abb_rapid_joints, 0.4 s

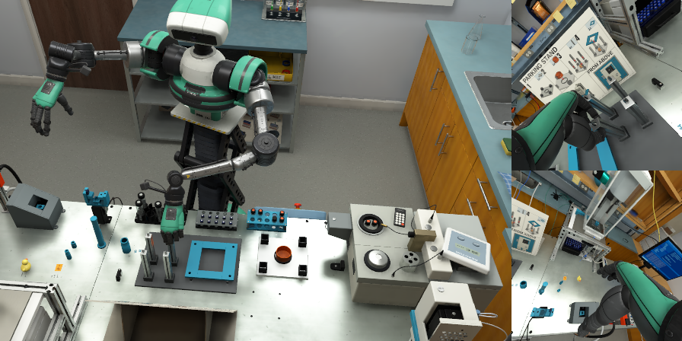R joints 104 40 -68 78 -109 93 -145, 574 -207 503, 0 0 -100, 100 0 0, 96, tips 15 -12 123, 21 106 124, 4 106 125, -13 107 122, -28 104 102. L joints 68 38 -77 86 37 -75 73, 595 192 150, 1 2 -100, -93 -36 -1, 7, tips 15 -29 124, 16 -58 125, 7 -44 71, -9 -40 62, -21 -40 57. Torso joints 429. Base. Camera 1394 839 1468, -66 -28 -70, -43 90 4
T_ROB_R: MoveAbsJ [103.5,39.6,-67.6,78.4,-109.0,92.7,-145.2], vmax, fine, tool0;
T_ROB_R: g_MoveTo 96.0;
T_ROB_R: Set_thumb [14.9,-12.0,123.1];
T_ROB_R: Set_index [21.1,105.6,124.2];
T_ROB_R: Set_middle [3.9,106.3,125.3];
T_ROB_R: Set_ring [-12.6,106.7,121.6];
T_ROB_R: Set_little [-28.1,104.4,102.2];
T_ROB_L: MoveAbsJ [68.1,38.3,-77.2,85.7,37.0,-74.8,72.6], vmax, fine, tool0;
T_ROB_L: g_MoveTo 7.3;
T_ROB_L: Set_thumb [14.8,-29.0,123.9];
T_ROB_L: Set_index [15.8,-58.3,125.1];
T_ROB_L: Set_middle [6.6,-44.2,71.1];
T_ROB_L: Set_ring [-9.5,-40.1,62.4];
T_ROB_L: Set_little [-20.8,-39.6,56.6];
Set_torso [429.0];
Set_base [0.0,0.0,0.0];

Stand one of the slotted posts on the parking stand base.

T_ROB_R: MoveAbsJ [103.5,39.6,-67.5,78.5,-109.0,92.8,-145.2], vmax, fine, tool0;
T_ROB_L: MoveAbsJ [71.2,40.6,-74.1,89.4,40.3,-79.6,69.9], vmax, fine, tool0;
T_ROB_L: g_MoveTo 0.0;
T_ROB_L: Set_thumb [16.8,-47.6,118.2];
T_ROB_L: Set_index [18.7,-41.1,118.4];
T_ROB_L: Set_middle [6.6,-44.3,67.0];
T_ROB_L: Set_ring [-9.5,-40.2,58.4];
T_ROB_L: Set_little [-20.8,-39.6,54.6];
Set_base [0.0,0.1,0.0];
